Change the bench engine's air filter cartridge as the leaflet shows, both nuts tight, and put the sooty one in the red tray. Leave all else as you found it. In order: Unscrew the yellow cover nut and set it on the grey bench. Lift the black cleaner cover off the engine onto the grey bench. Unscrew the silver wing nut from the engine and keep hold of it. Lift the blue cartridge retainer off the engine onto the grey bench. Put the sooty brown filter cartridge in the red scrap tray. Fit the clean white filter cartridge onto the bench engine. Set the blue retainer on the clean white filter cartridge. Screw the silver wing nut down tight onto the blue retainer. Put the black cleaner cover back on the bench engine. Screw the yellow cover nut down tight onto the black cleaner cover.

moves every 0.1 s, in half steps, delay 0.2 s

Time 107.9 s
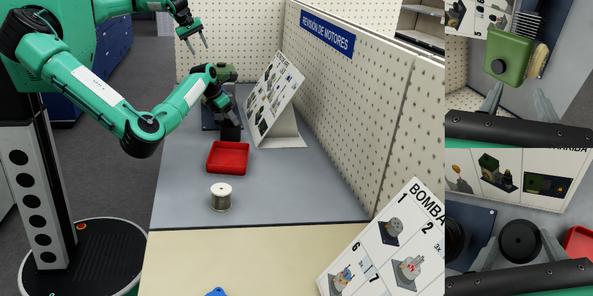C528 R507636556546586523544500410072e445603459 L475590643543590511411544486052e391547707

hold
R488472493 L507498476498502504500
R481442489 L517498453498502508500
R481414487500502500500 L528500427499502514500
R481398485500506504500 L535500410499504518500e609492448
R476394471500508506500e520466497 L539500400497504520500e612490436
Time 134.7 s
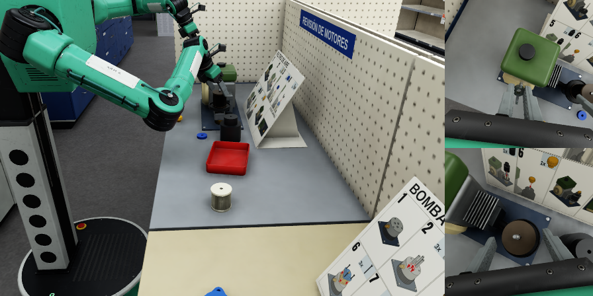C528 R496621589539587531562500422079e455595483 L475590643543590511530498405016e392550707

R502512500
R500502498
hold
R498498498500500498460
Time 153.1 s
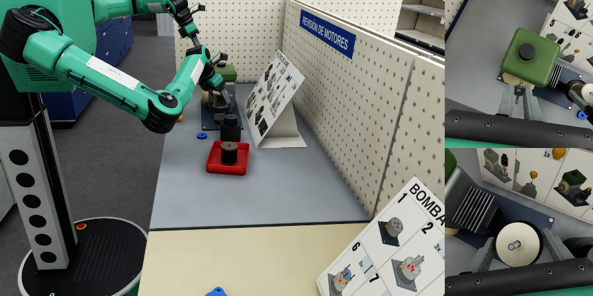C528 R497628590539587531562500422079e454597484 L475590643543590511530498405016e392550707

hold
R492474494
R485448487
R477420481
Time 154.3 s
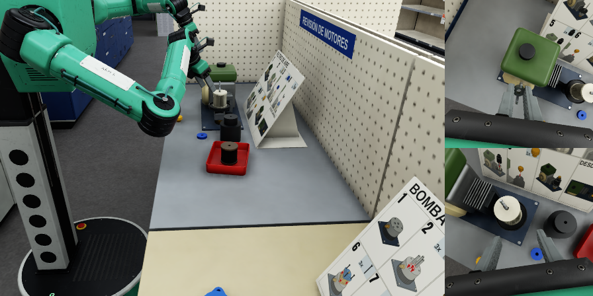C528 R483615571540587529559500419060e453595467 L475590643543590511530497405016e392550707

R469584444500504500500
R482588461500504502500
R491586476500504502500
R499568490500504500500
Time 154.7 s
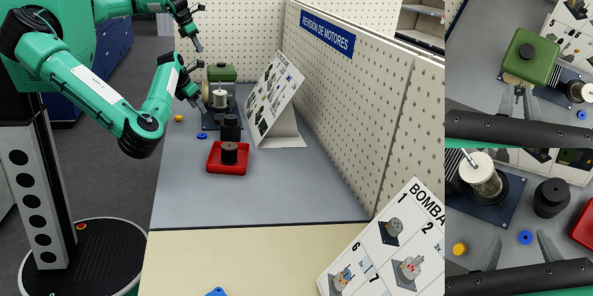C528 R476632559541587528556500417060e443604454 L475590643543590511530498405016e391550707

R502546496
R502522500
hold
R498500498
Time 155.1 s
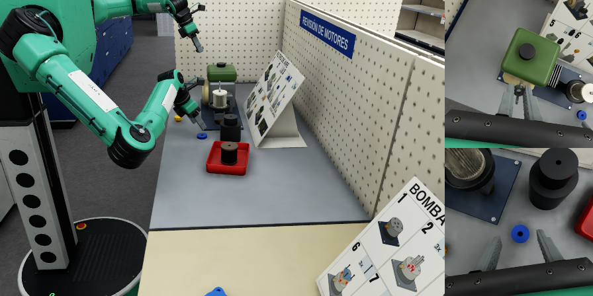C528 R477643558541587527555500416060e439607453 L475590643543590511530498405016e391550707

hold
R498502498500502500500
R502514500
R506530502
R510538503
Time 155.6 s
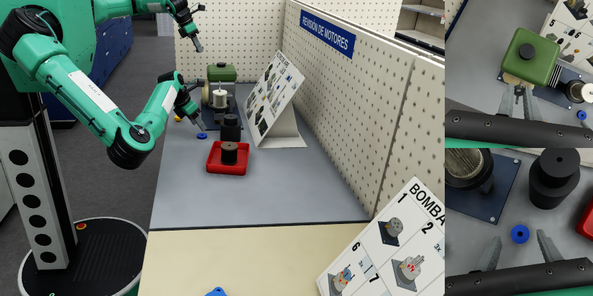C528 R477644559542587527554500416060e439608453 L475590643543590511530498405016e392550707

R510538505
R508530504
R504520502
R502508500
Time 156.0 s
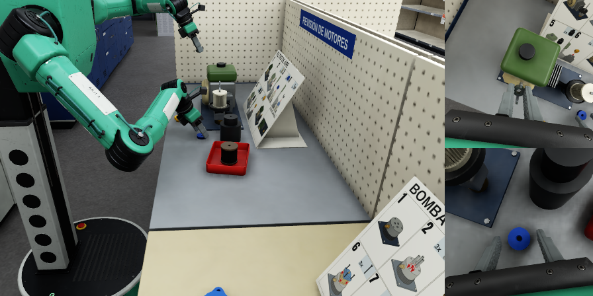C528 R479652560542587526554500416060e437610454 L475590643543590511530498405016e392550707

hold
hold
R498498498500500500460
R498498498500500500460
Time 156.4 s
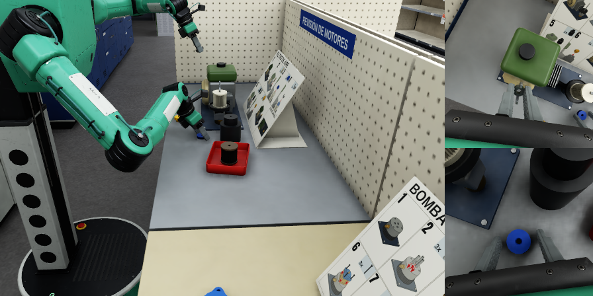C528 R480654560542587527554500416060e437611455 L475590643543590511530498405016e392550707

R498498498500500500460
R498498498500500500462
hold
hold
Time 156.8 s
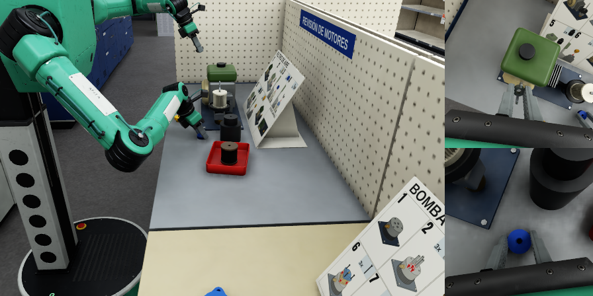C528 R480654560541587526554500416038e437611455 L475590643543590511530498405016e392550707

R498470500
R498438500
R498408498502498500500
R496394498500496500500
R496386498500496500500
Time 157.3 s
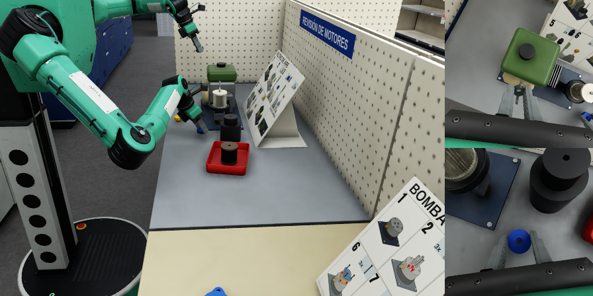C528 R480646560541587527554500416038e439609455 L475590643543590511530498405016e392550707

R498386502500496500500
R502384504500496500500
R505386512500496500500
R516400533500496500500
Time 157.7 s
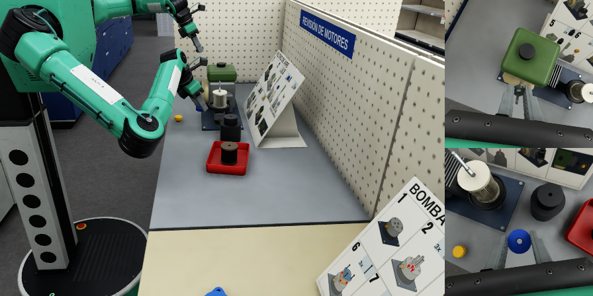C528 R480619561541587528557500418038e448599457 L475590643543590511530498405016e391550707

R531416556500496500500
R544442576500496500500
R551466589500496498500
R551488591502496498500
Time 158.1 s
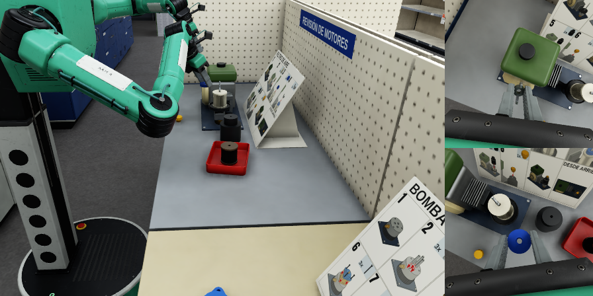C528 R486601572540587529559500419038e457589470 L475590643543590511530498405016e392550707

R548500581502496498500
R531518554
R515530525
R504526504
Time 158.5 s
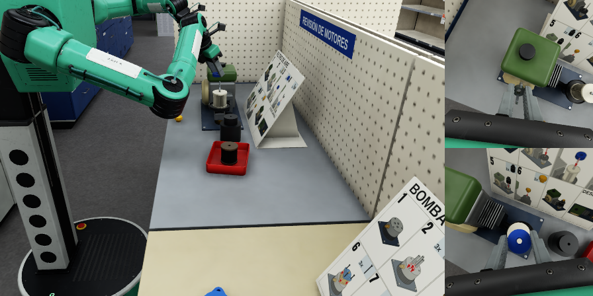C528 R496602589539587530561500421038e460585486 L475590643543590511530497405016e392550707

R500510498
hold
hold
R496506500
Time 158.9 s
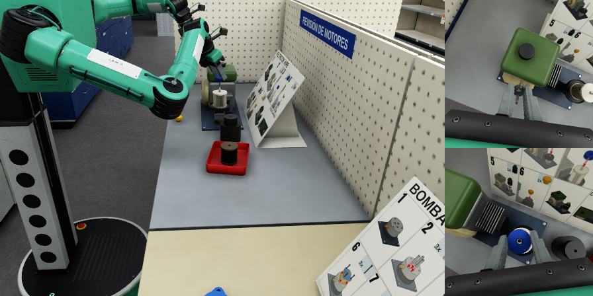C528 R497605589540587530561500421038e460587486 L475590643543590511530498405016e392550707

R496514500
R496516498
R498516498
R498522498
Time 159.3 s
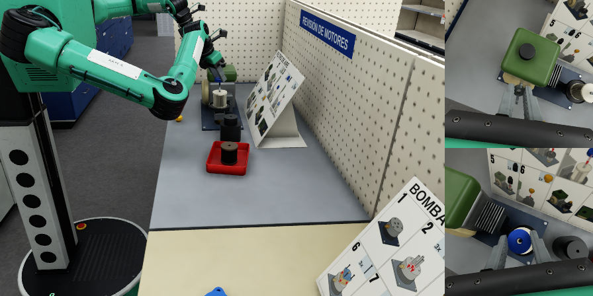C528 R496608590539587530561500421038e459588486 L475590643543590511530498405016e392550707

R498528498
R498532498
R498532496
R498528496
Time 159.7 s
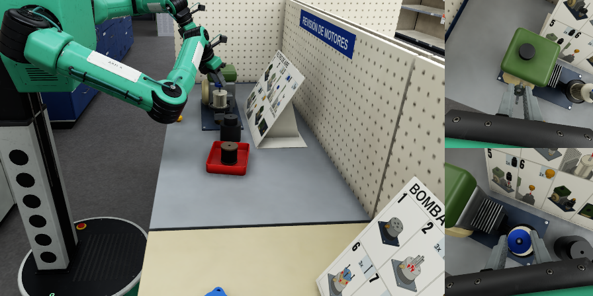C528 R496612590539587530561500421038e458590485 L475590643543590511530498405016e392550707

R498520498
R498510498
hold
hold
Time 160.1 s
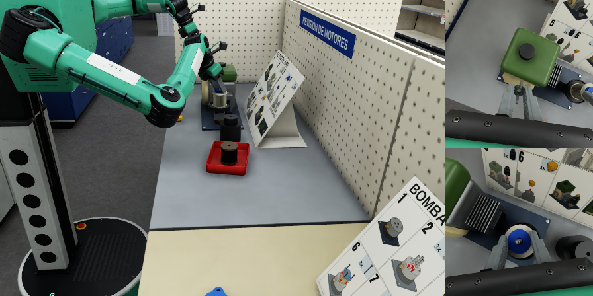C528 R496618590540586530561500421038e457593484 L475590643543590511530498405016e392550707

R498504498500500502523
hold
hold
R500502496
hold
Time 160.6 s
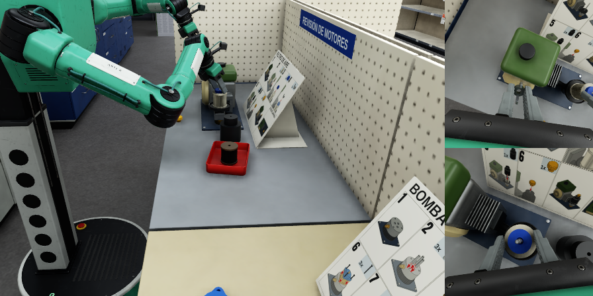C528 R496618590539587530561500421061e457593485 L475590643543590511530498405016e392550707

hold
R496496498
hold
hold
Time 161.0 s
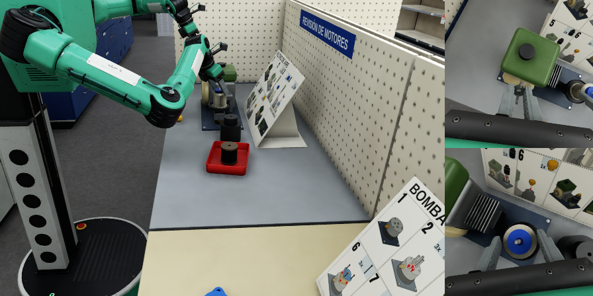C528 R496619590539587530561500421061e457593485 L475590643543590511530498405016e392550707

R492474492 L507498476496494504500
R485448487 L517498451494490508500e561496477
R481422479500502500500 L528500423491484512500
R480416467500504502500 L535500408489480515500
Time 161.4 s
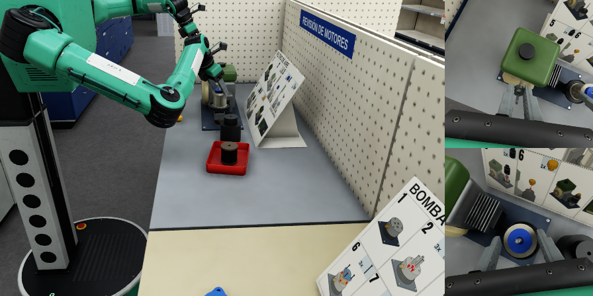C528 R495615589539587530561500421061e458591484 L476590640541591510533496406016e398550705

R479436437500510502500 L537500398487478517500
R481468409498516504500 L537500398487476515500
R480488391498518504500 L538500396489476515500
R480496391498516504500 L537500398491476518500
